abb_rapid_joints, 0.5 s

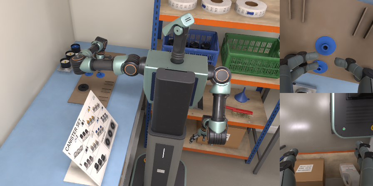R joints -42 5 105 4 -63 -89, 146 -260 580, 1 0 -100, 0 100 0, 126, tips 0 -75 146, 12 74 147, -12 74 147. L joints -7 80 102 71 -86 24, 406 548 918, 2 12 -99, -98 -20 -5, 31, tips 0 25 130, 12 -23 131, -12 -24 131. Torso joints 689. Base. Camera -1097 25 2070, 74 11 -66, 17 -99 3
T_ROB_R: MoveAbsJ [-42.0,5.0,105.4,4.4,-63.0,-88.6], vmax, fine, tool0;
T_ROB_R: g_MoveTo 126.1;
T_ROB_R: Set_thumb [0.0,-74.9,145.6];
T_ROB_R: Set_index [11.5,73.6,146.7];
T_ROB_R: Set_middle [-11.5,73.6,146.7];
T_ROB_L: MoveAbsJ [-6.5,79.7,101.8,71.5,-86.2,24.1], vmax, fine, tool0;
T_ROB_L: g_MoveTo 31.1;
T_ROB_L: Set_thumb [0.0,24.7,129.6];
T_ROB_L: Set_index [11.5,-23.3,131.0];
T_ROB_L: Set_middle [-11.5,-23.6,130.7];
Set_torso [689.4];
Set_base [0.0,0.0,0.0];

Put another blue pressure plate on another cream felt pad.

T_ROB_R: MoveAbsJ [-41.9,5.0,105.4,4.4,-63.1,-88.6], vmax, fine, tool0;
T_ROB_L: MoveAbsJ [-6.1,79.2,101.6,71.1,-86.7,23.9], vmax, fine, tool0;
T_ROB_L: Set_thumb [0.0,24.5,129.7];
T_ROB_L: Set_index [11.5,-23.2,130.9];
T_ROB_L: Set_middle [-11.5,-23.7,130.6];
Set_base [2.2,0.6,0.0];
